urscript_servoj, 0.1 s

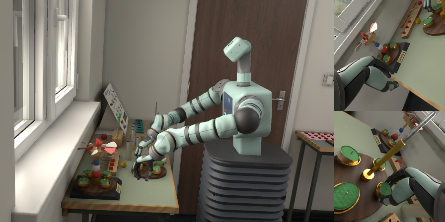R joints 54 27 -57 98 53 -82 66, 494 12 46, 0 0 -100, 86 52 0, 34, tips 13 15 105, 20 61 105, 6 61 106. L joints 61 92 -74 104 97 -33 13, 499 377 113, 0 0 -100, -91 42 0, 19, tips 13 -24 105, 20 -55 105, 5 -55 105. Torso joints 241. Base. Camera 532 1634 689, -8 -97 -23, -99 6 9
servoj([0.9466, 0.4676, -0.9893, 1.7169, 0.9303, -1.4281, 1.1437]) # right
rq_move(148) # right
set_thumb([0.013, 0.015, 0.105]) # right
set_index([0.020, 0.061, 0.105]) # right
set_middle([0.006, 0.061, 0.106]) # right
servoj([1.0640, 1.5995, -1.2974, 1.8216, 1.6868, -0.5696, 0.2214]) # left
rq_move(196) # left
set_thumb([0.013, -0.024, 0.105]) # left
set_index([0.020, -0.055, 0.105]) # left
set_middle([0.005, -0.055, 0.105]) # left
set_torso([0.241])
set_base([0.000, 0.000, 0.0000])

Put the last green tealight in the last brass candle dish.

rq_move(136) # right
set_thumb([0.012, 0.013, 0.105]) # right
set_index([0.020, 0.062, 0.105]) # right
set_middle([0.006, 0.064, 0.106]) # right
rq_move(195) # left
set_index([0.020, -0.055, 0.106]) # left
set_base([0.000, 0.000, 0.0003])
